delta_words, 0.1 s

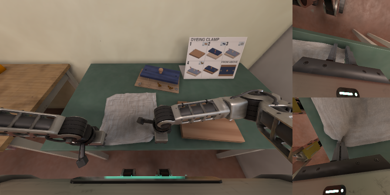R 58 506 152, -1 100 0, 0 0 100, 2. L -224 506 111, 0 100 0, -100 0 0, 25. Base. Head 0 52. Camera 519, 0 79 62, 100 0 0

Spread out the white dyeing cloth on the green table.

R right 1 down 1 tipaway 0 open 1 L left 7 down 1 open 12 B500500500
